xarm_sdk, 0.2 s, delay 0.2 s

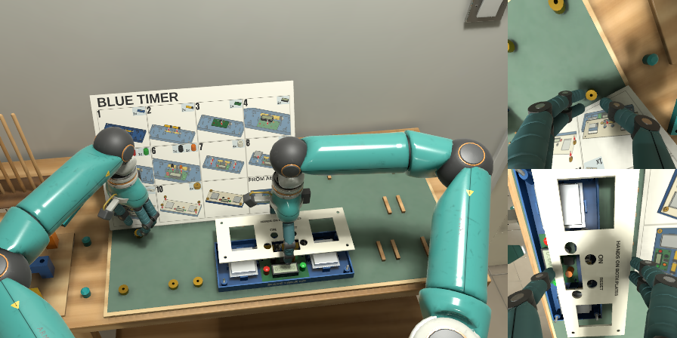R 474 -128 63, 1 0 -100, 98 -19 1, 106, tips 0 -62 146, 12 61 147, -12 61 148. L 598 163 53, -1 -1 -100, 70 71 -1, 20, tips 0 19 145, 12 -18 147, -12 -18 146. Base. Camera -124 135 985, 63 -21 -74, -31 -95 1
right.set_servo_cartesian([474.4, -128.4, 63.2, 179.3, 0.0, 79.3])
right.set_gripper_position(713)
right.move_thumb(0.0, -62.2, 146.4)
right.move_index(11.5, 60.6, 147.4)
right.move_middle(-11.5, 60.7, 147.5)
left.set_servo_cartesian([598.1, 162.7, 53.1, -179.2, 0.0, 135.5])
left.set_gripper_position(138)
left.move_thumb(0.0, 19.4, 145.4)
left.move_index(11.5, -18.1, 146.8)
left.move_middle(-11.5, -18.2, 146.5)
base.move(0.0, 0.0, 0.0)

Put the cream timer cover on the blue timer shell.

right.set_servo_cartesian([477.7, -123.6, 60.0, 179.7, -0.3, 79.3])
right.set_gripper_position(615)
right.move_thumb(0.0, -54.7, 147.5)
right.move_index(11.5, 54.0, 148.3)
right.move_middle(-11.5, 55.1, 148.4)
left.set_servo_cartesian([597.8, 162.4, 53.2, -179.2, 0.0, 135.5])
left.set_gripper_position(139)
left.move_thumb(0.0, 19.2, 145.3)
left.move_index(11.5, -18.2, 146.8)
left.move_middle(-11.5, -18.3, 146.4)
base.move(0.0, -0.1, 0.0)
